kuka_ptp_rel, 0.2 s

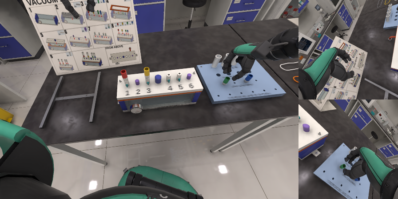R joints 109 57 -102 109 78 -50 24, 548 -149 899, -1 -1 -100, 84 54 -1, 24, tips 15 27 124, 23 66 125, 6 67 125, -10 40 66, -21 39 60. L joints 138 80 -103 104 99 -75 5, 507 351 1087, 0 0 -100, -94 34 0, 36, tips 15 -21 124, 24 -72 125, 7 -73 125, -10 -40 66, -22 -39 59. Torso joints 197. Base. Head 17 46. Camera 153 23 1231, 52 21 -83, 29 -96 -5

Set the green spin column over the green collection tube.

R: PTP_REL {A1 -1.82, A2 -0.05, A3 -0.59, A4 -0.24, A5 -2.17, A6 1.58, A7 0.77}
R: GRIP(24.2)
L: PTP_REL {A1 0.02, A2 -0.05, A3 0.01, A4 0.06, A5 -0.03, A6 -0.02, A7 0.11}
